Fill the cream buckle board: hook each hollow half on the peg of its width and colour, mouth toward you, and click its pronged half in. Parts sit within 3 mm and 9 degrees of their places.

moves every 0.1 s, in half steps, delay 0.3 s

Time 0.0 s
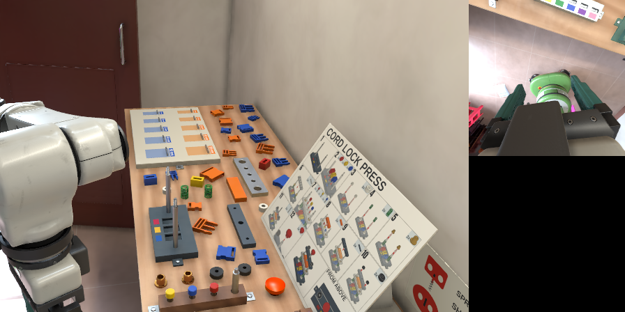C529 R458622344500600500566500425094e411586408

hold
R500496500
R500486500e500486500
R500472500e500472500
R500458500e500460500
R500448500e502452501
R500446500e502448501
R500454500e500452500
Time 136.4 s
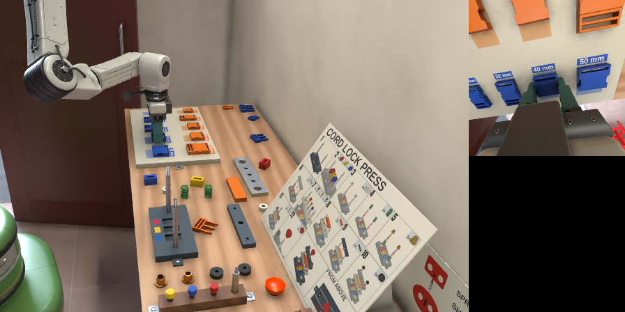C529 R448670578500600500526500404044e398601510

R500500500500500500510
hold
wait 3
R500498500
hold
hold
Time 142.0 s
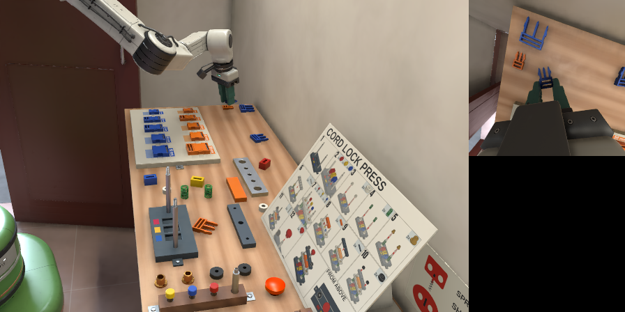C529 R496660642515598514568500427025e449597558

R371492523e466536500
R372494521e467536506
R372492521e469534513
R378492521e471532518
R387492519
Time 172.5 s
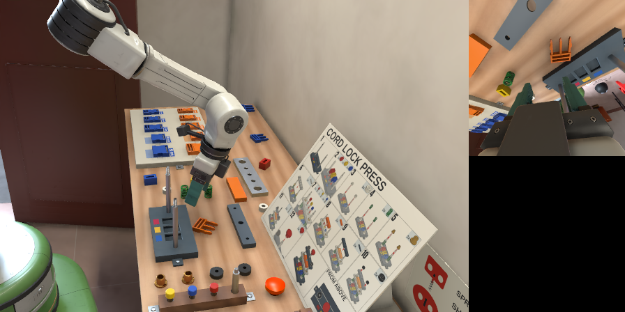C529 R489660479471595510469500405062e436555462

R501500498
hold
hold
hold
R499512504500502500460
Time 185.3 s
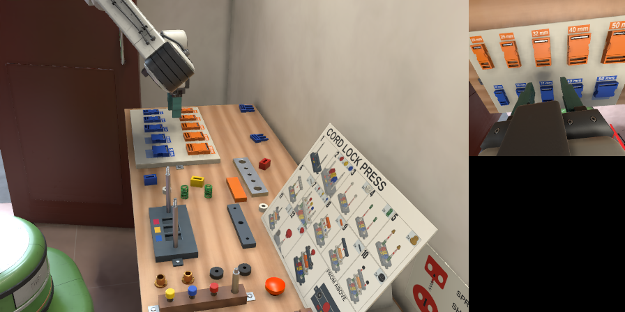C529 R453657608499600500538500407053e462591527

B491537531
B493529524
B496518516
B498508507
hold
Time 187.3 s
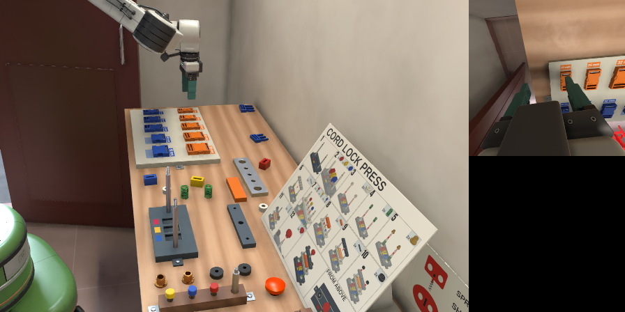C529 R472660653499600499533500405071e452582574

R626508525501514498500e519486594
R609520521501512498500e509492597
R584532518501508498500
R551542510
R522544503499502497500
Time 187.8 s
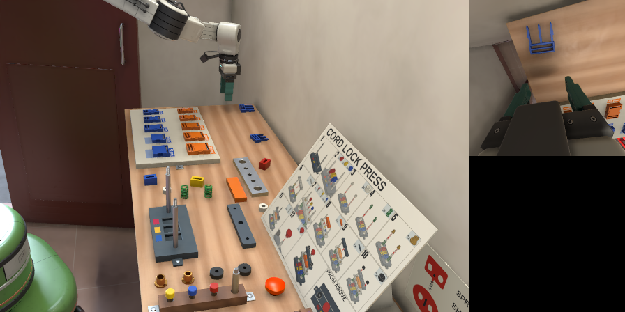C529 R503662659499600500521500402071e457579591

R506530500
R502512501
hold
R498502499
hold
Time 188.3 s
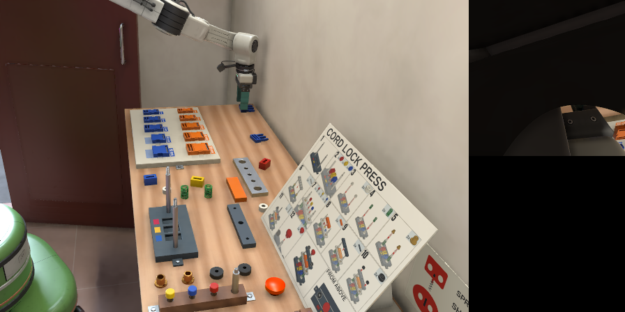C529 R516671661500600500517500401071e455581609

hold
hold
R490504499
R482508497
R484514497
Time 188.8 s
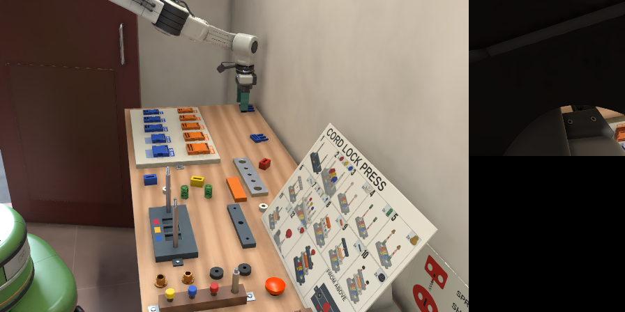C529 R515671661500600500517500401071e455581609

R494516498500500500473
R497512501
R500506500
hold
hold
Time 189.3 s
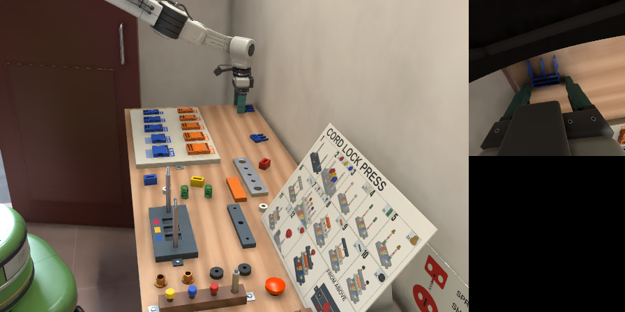C529 R513675661500600500517500401071e454583607

hold
hold
hold
R500474500
R499450497e516474467
R492440487
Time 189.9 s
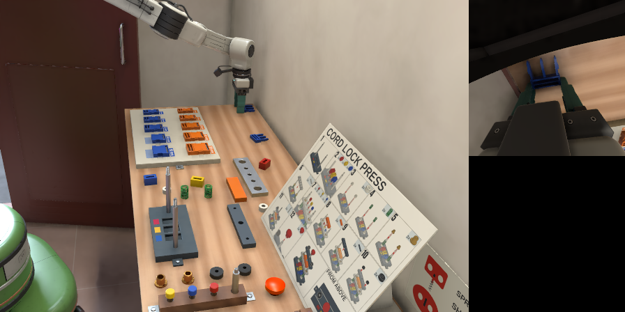C529 R513675661500600500517500401053e454583607

R480448471
R461464444499498502500
R443482419e489502381
R433496406e476506371
R429500398499498502500e464508374
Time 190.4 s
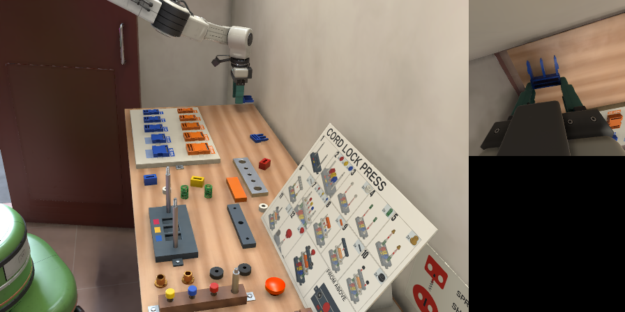C529 R509663655500600499518499402053e456579591

R425502397499496502500e456508379
R425502397e448504385
R425500397499498502500e442500392
R427500398499498502500e436496396
R428502396e431494401
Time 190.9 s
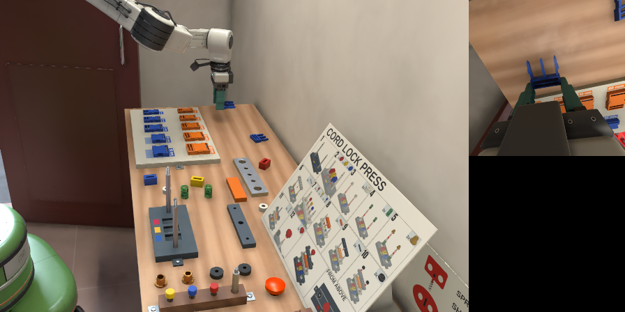C529 R490662629500600500520500402053e447580558

R428502396500496500500e425488405
R427500398e421482410
R427500398e417478417
R427500398499498502500
R427498398
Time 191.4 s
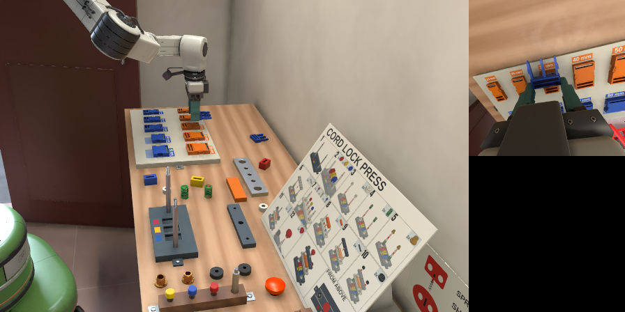C529 R470662602501600500522500402053e427578532

R429498398499498502500
R429500398497496501500
R429500398e403452449
R429500400500498500500e401450456
R433504406500498500500e406454466
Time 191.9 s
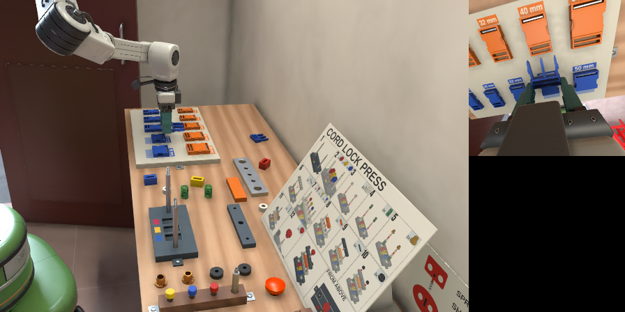C529 R453662578500600500524500403053e407572517

R442510419
R461520444
R479528468
R493520489
R497508497
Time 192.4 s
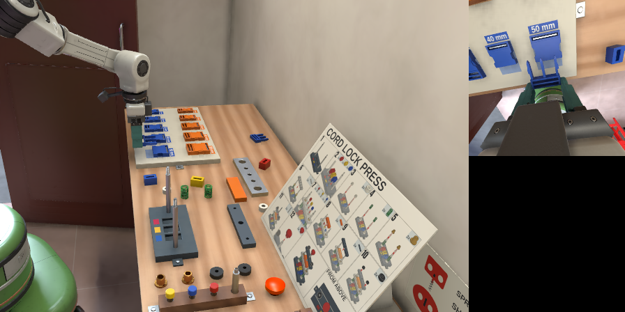C529 R435664553500600499526499403053e379560506

hold
hold
hold
R498512499
R498522499
R508520502
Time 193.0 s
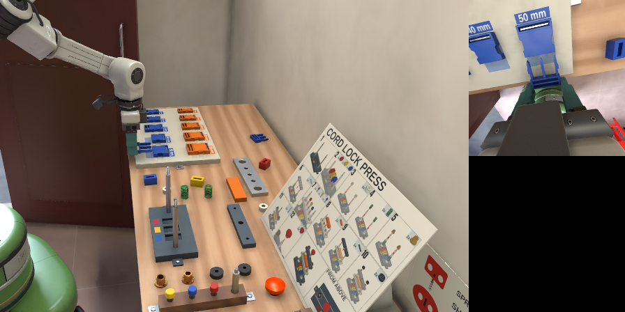C529 R434667551500600499526499403053e378562507

R517512505
R525506506
R527502506
R529500509
R527500508
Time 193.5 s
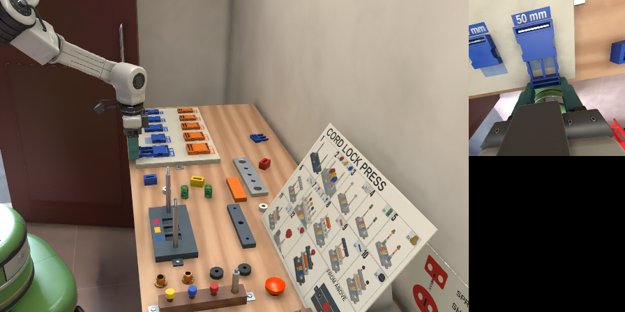C529 R436671552500600499526499403053e381565508

R525500508
R520502504
R504502501
R494502498
R492500498
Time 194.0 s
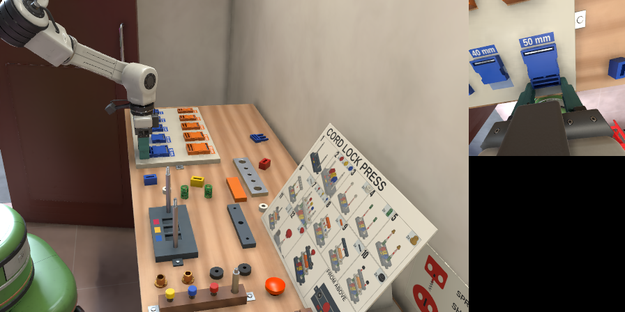C529 R443671554500600499526499403053e387566509

hold
hold
R496500499499500502510
R498498499
R500498500
hold
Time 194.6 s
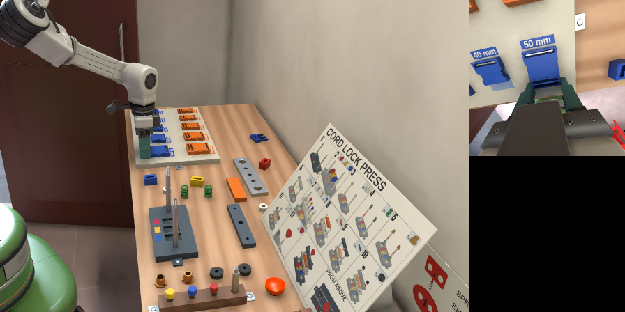C529 R443671554500600499526499403053e386566509

R500500500
hold
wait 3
R500476500500498500495
R505456504
R524454512
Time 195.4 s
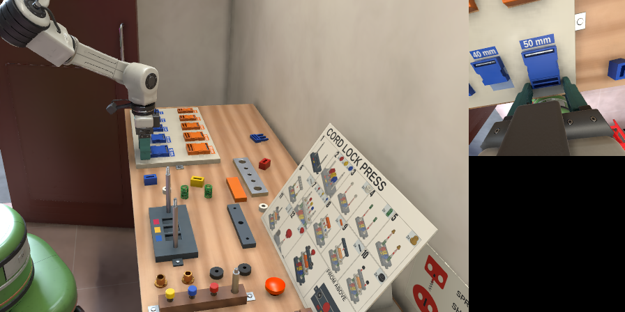C529 R443671554500600499526499403063e387566509

R547468525500498500500
R575482540500494500500
R597494551500492500500
R608500557500492500500e610514545
R611500560500494500500e608508551
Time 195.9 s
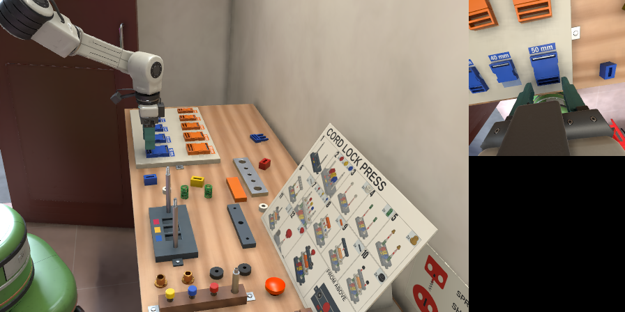C529 R450662557500600499528499404058e396562510

R611500560500494500500e604508558
R611500560501492498500e595510563
R610498557501492498500e591510570
R610498557500492500500e584506574
R610500557500492500500e583510585
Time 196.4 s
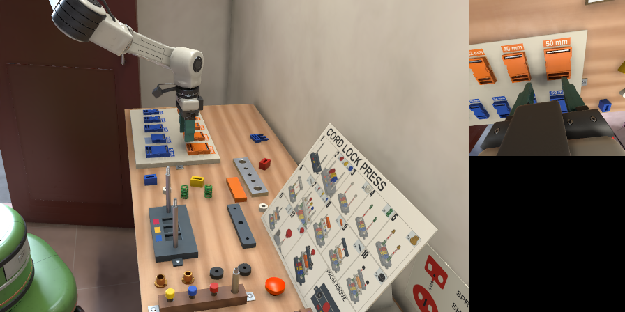C529 R475662571499600499533499406058e419564520

R610500557501492498500e578512592
R610498557501492498500e572508598
R607500554501492498500e564510604
R588516546501494498500e552516602
R567532534500496500500e535526597
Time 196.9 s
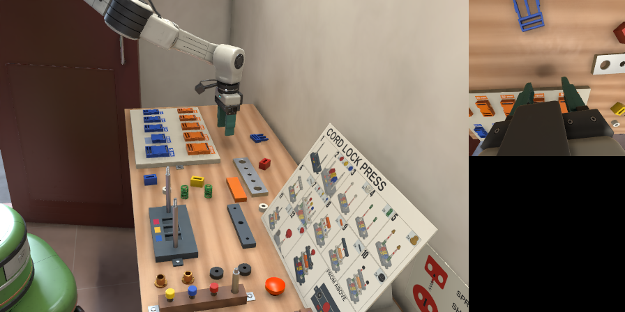C529 R508662587499600500541500409058e445567547

R538538518
R517538507
R504526499
R503512499
hold
